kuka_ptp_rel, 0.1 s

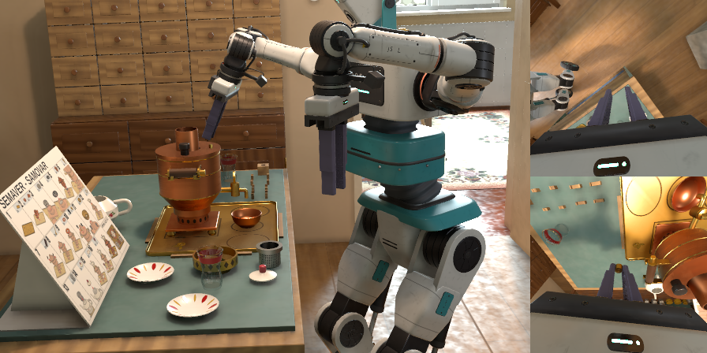R joints 121 68 -105 130 -96 99 104, 402 -339 224, 29 -29 -91, 70 71 0, 17. L joints 120 50 -110 62 105 -102 -50, 530 433 286, 0 0 -100, 87 50 0, 31. Torso joints 329. Base. Camera 1266 1472 675, -48 -83 -28, -86 51 -4

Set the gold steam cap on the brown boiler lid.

R: PTP_REL {A1 0.03, A2 -0.08, A3 0.02, A4 0.18, A5 -0.19, A6 0.08, A7 -0.39}
R: GRIP(9.0)
